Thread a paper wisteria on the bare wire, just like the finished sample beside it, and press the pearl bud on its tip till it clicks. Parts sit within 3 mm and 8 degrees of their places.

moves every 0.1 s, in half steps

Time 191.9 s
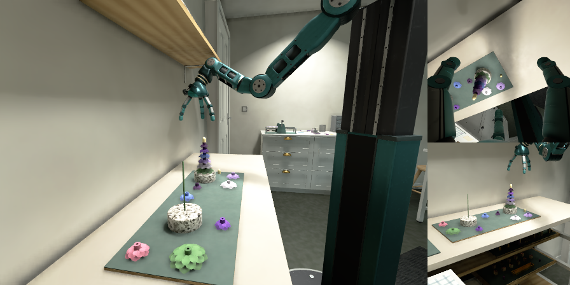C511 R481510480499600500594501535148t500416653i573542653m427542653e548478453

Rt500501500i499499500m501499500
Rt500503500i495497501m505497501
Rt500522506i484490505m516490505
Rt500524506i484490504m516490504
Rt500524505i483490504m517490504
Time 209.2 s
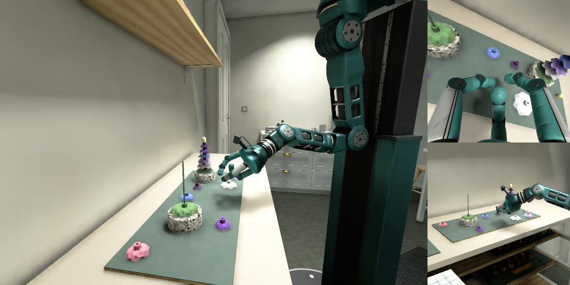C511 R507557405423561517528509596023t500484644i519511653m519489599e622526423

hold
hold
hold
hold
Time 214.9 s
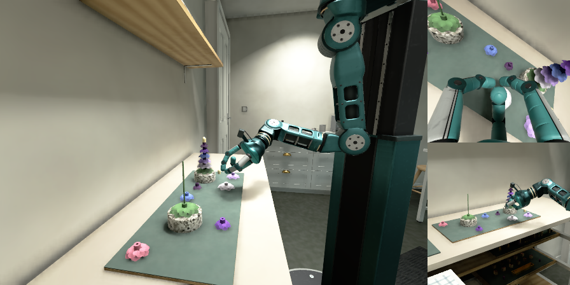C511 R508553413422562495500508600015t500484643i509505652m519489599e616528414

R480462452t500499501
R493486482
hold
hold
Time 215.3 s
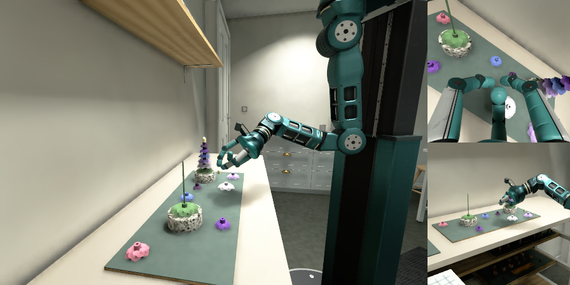C511 R505548406421561495500508600017t500484644i510506652m519489599e614528417

R500500500500500500500i503502500
hold
Ri503502500
Ri503502499
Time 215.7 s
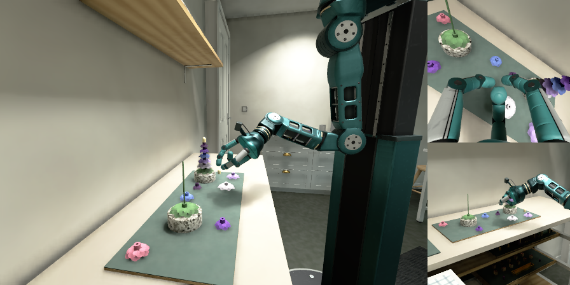C511 R505548406421561495500508600019t500484644i513507652m519489599e614528417

Ri503502499
Ri504502500
Ri504502501
Ri503502501
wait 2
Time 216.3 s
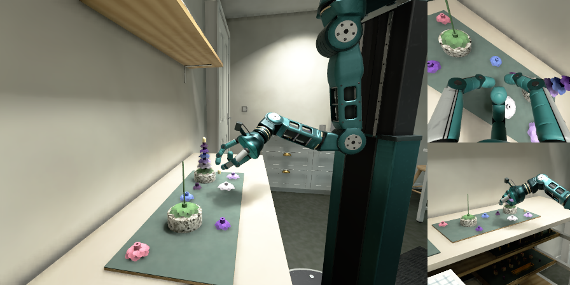C511 R505548406421561495500508600023t500484644i518510652m519489599e614528417

R510504518
R521512541500498500500
R531526565500492500500
R536540578500488500500
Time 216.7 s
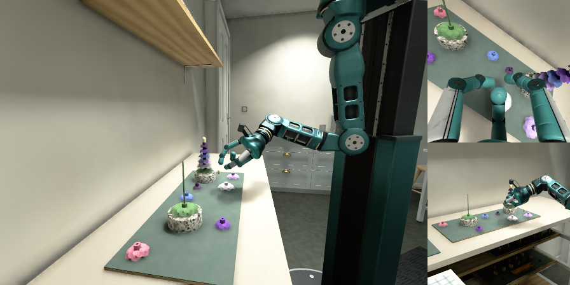C511 R509550414421561493498509600023t500484644i518511652m519489599e615528413

R536550578500488500500
R530556569500492500500
R517552545500496500500
R503542523
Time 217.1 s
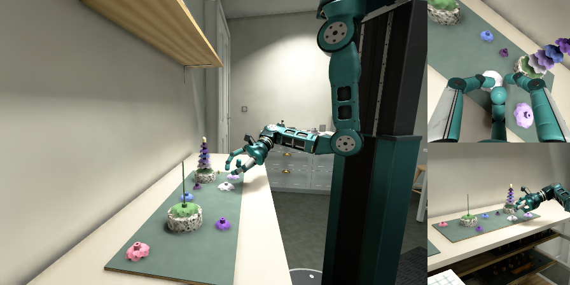C511 R515561427421560487491509599023t500484644i518511652m519489599e610528411

R499524507
hold
R500502500501500499500
hold
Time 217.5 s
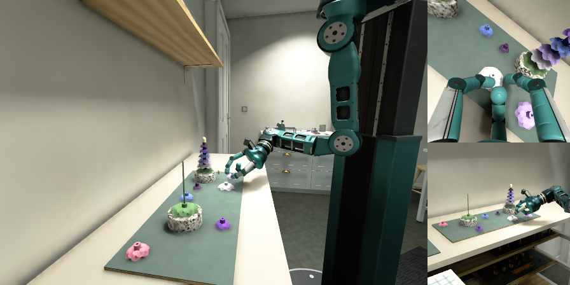C511 R515564428422561487491509599023t500484644i518511652m519489599e609528411

hold
hold
R491508489
R483518480
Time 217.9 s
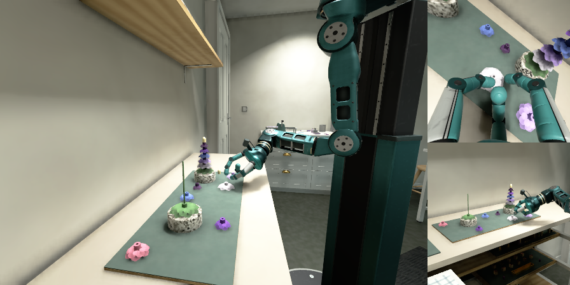C511 R514565427422561487491509599023t500484644i518511652m519489599e609528411

R482524482
R487522490
R493516496
R497510500
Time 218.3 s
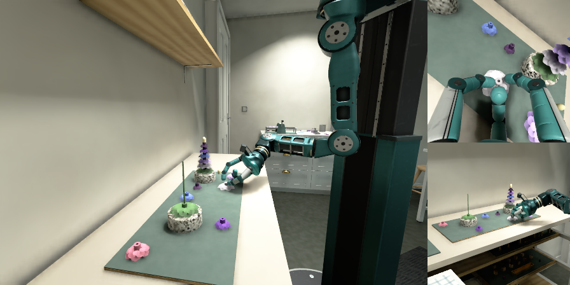C511 R511569425422561488491509599023t500484644i518511652m519489599e609529413

R499506501
R499504501
R499502501
hold
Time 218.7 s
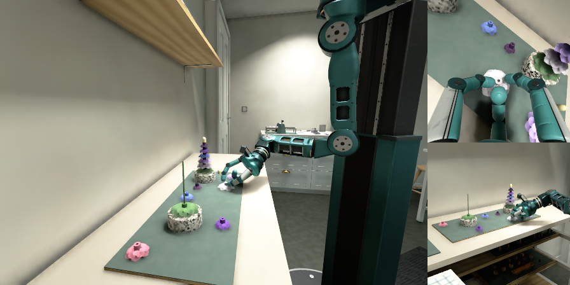C511 R511570425422561487491509599023t500484644i518511652m519489599e609529413

Rt500501498
Rt500500499
Rt500500499
Ri497498500
Rt500500501
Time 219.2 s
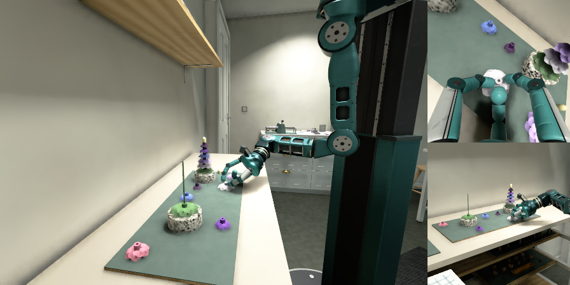C511 R511570425422561488491509599022t500484643i517510652m519489599e609529413

hold
Ri497498501
Ri497498500
Rt500501499
Rt500500499i496498500
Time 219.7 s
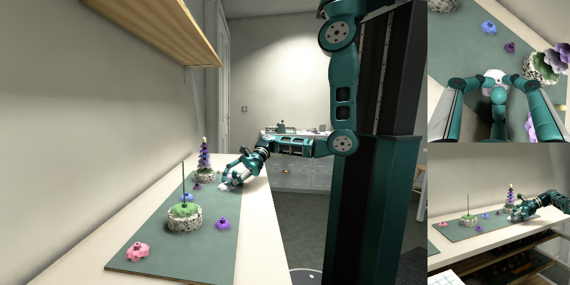C511 R511570425422561488491509599019t500484644i514508653m519489599e609529413

Ri497498500
Ri497498499
Ri495497498
Rt500501500i495497498
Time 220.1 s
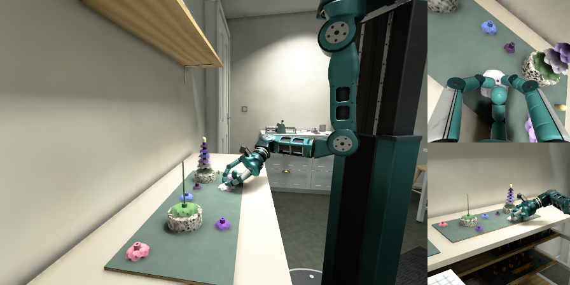C511 R511570425422561488491509599017t500484643i511507653m519489599e609529413

Ri495497498
Rt500503499i495497498
Rt500504498
R500500500
